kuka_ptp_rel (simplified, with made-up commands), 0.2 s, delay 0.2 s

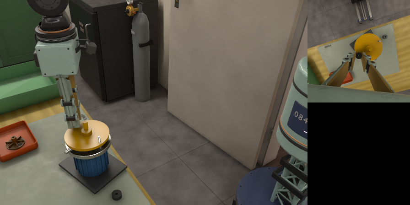R joints 17 47 82 0 51 8, 888 -269 182, 0 0 -100, 43 90 0, 25. Torso joints 162. Camera 1039 391 671, -44 -70 -57, -84 54 0

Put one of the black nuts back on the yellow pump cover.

PTP_REL {A1 0.03, A2 0.00, A3 -0.01, A4 0.09, A5 0.02, A6 17.37}
GRIP(15.4)
